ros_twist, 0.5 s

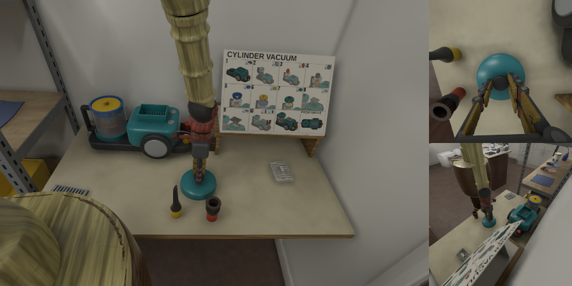R 444 -327 59, -1 1 -100, 99 -16 -2, 36. Camera -117 -231 703, 73 -18 -65, -18 -98 8

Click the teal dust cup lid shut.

twist: {linear: {x: 0.009, y: 0.009, z: 0.111}, angular: {x: 0.00, y: 0.00, z: 0.00}}
gripper: {position: 0.001}
